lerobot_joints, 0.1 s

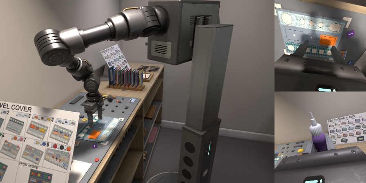R joints 46 72 -76 123 15 -13 -115, 553 -279 1215, 82 56 -14, 57 -82 0, 32. L joints 59 74 -108 126 -52 -33 157, 253 424 933, 0 -1 -100, -44 90 -1, 76. Torso joints 932. Base. Camera -544 903 1467, 66 -65 -38, -70 -71 0
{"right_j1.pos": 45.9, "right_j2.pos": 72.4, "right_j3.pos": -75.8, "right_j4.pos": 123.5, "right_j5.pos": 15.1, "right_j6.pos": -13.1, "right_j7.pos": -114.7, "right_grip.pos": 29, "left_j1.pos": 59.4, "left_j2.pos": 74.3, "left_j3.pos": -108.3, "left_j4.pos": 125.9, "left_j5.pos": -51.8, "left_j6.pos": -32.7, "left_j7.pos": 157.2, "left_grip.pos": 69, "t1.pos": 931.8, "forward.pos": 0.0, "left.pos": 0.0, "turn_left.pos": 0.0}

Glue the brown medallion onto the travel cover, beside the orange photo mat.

{"right_j1.pos": 46.0, "right_j2.pos": 72.4, "right_j3.pos": -75.7, "right_j4.pos": 123.5, "right_j5.pos": 15.0, "right_j6.pos": -13.1, "right_j7.pos": -114.5, "right_grip.pos": 0, "left_j1.pos": 65.4, "left_j2.pos": 63.6, "left_j3.pos": -109.4, "left_j4.pos": 125.5, "left_j5.pos": -60.1, "left_j6.pos": -31.8, "left_j7.pos": 163.0, "left_grip.pos": 67, "t1.pos": 930.9, "forward.pos": -0.1, "left.pos": 0.0, "turn_left.pos": 0.0}
